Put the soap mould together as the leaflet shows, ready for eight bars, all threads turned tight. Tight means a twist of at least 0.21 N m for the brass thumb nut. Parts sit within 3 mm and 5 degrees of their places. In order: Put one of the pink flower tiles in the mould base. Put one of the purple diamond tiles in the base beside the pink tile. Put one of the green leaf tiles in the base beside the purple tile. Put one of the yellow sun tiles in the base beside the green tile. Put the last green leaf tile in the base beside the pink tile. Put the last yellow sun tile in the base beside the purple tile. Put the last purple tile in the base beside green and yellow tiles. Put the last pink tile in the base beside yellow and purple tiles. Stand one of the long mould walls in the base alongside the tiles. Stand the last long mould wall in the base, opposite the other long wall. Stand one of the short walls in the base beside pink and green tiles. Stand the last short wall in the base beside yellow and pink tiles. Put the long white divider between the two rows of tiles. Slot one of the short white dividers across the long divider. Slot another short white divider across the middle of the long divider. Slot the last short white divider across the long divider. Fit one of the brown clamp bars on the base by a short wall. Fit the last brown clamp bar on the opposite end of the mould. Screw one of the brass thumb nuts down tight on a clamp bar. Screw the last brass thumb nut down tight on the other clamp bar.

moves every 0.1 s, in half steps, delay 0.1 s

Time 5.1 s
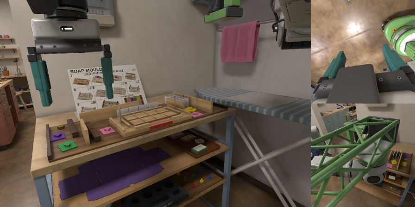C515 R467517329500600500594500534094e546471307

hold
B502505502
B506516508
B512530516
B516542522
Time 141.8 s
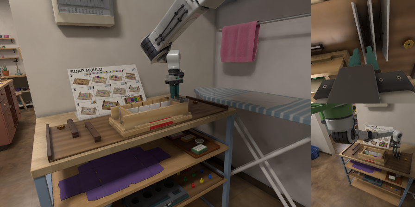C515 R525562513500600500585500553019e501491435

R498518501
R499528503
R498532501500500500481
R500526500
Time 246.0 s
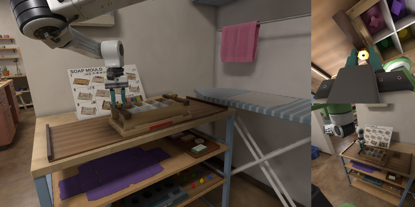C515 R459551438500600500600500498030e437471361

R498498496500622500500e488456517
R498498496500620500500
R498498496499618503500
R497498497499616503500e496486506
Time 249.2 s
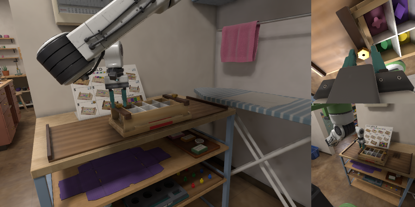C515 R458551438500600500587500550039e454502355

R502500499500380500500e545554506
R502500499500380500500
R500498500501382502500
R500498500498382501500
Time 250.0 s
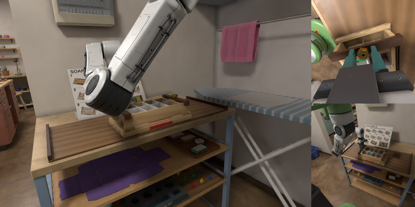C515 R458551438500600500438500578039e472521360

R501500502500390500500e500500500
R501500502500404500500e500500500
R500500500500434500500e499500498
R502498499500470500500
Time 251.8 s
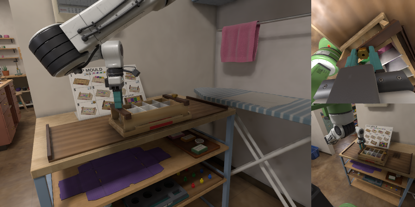C515 R459552438500600500514500599030e446490356

R500498500500614500500e481462507
R500498500500614500500
R500498500500614500500
R500498500501614502500
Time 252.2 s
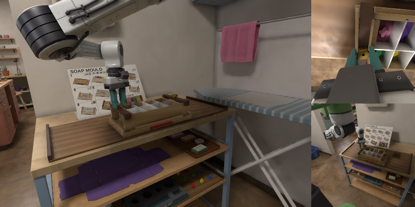C515 R459552438500600500582500557030e442481358

R500498500501614502500e478450515
R500498500500614500500
R500498500500614500500
R499498498500614500500
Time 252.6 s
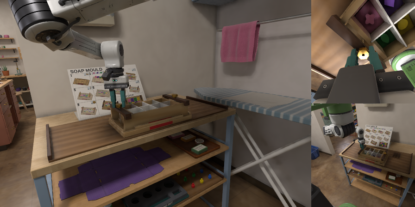C515 R459552438500600500598500479030e438472360

R500498500500614500500e486456517
R500498500501614502500
R500498500501614502500
R500498500500614500500e494478511
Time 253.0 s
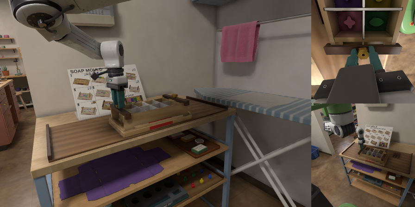C515 R459552438500600500552500414030e435464364

R500498500500614500500e499494503
R500498500500614500500
R500498500500614500500e501504497
R500498500500612500510
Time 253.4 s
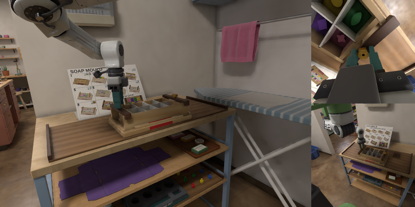C515 R459552438500600500472500404030e435463365

R500498500500604500509e498494501
R500498500500588500500
R500498500500554500500
R499500498500518500500
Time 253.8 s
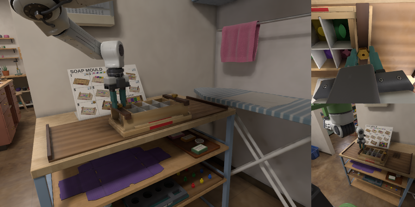C515 R459551438500600500418500443039e435461366

R499500498500474500500
R500500500500438500500
R500500500500408500500
R500500500500390500500
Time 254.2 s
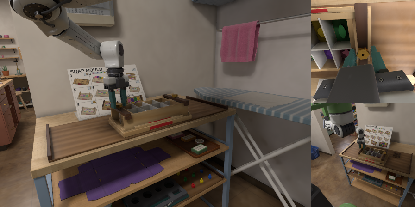C515 R459552438500600500435500424039e435464363

R500500500500382500500
R500500500501382502500
R502500499500380500500
R502498499500380500500
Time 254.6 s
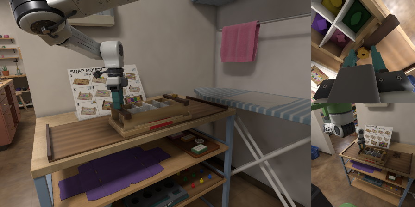C515 R458552438500600500513500401039e439474359

R500498500500380500500
R500500500498382501500
R500500500498382501500e521546493
R500500500500380500500
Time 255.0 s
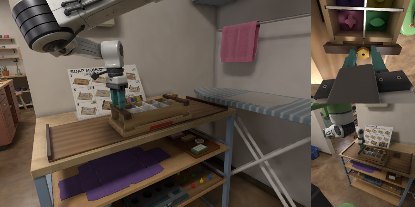C515 R459552438500600500584500445039e443484357

R500500500500380500500
R502500499500380500500e528552494
R503500501500382500500
R500500500500382500500
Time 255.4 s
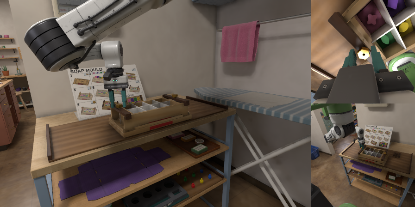C515 R459552438500600500596500528039e449495355

R500500500500380500500
R500500500500380500500
R500498500498382501500e543554507
R500498500498382501500
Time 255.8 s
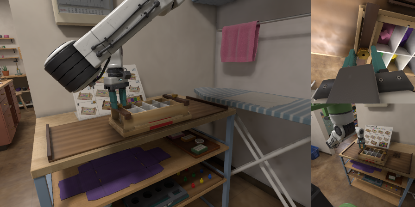C515 R458552438500600500541500591039e458507356

R501500502500382500500
R501500502501380502500e553554515
R500500500500380500500
R499500498500380500500e542538516
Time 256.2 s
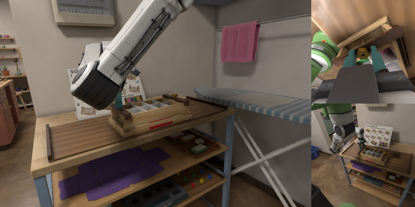C515 R458551438500600500458500591039e470519359

R502500499500382500500e519518509
R500498500498384501477e503504503
R500500500500394500500e501500502
R500500500500410500500e500500500
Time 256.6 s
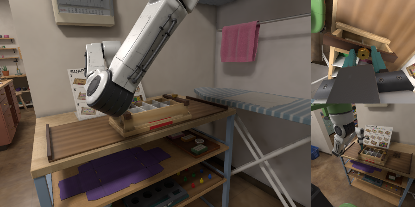C515 R459552438500600500404500529039e472521361

R500500500500446500500
R503498501500480500500e498498501
R503500501500496500500
hold
